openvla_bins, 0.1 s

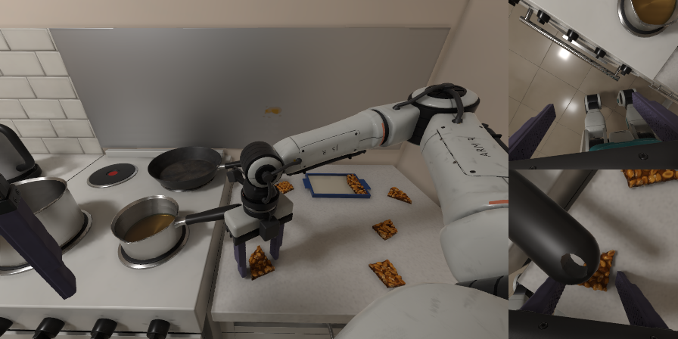R 11 211 467, 0 85 52, 87 -26 43, 75. L -257 144 179, 0 85 53, 78 -33 54, 128. Base. Head -39 32. Camera 445, 0 -85 -53

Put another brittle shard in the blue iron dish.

128 128 128 128 128 128 94 128 128 128 128 128 128 255 128 128 128 128 128
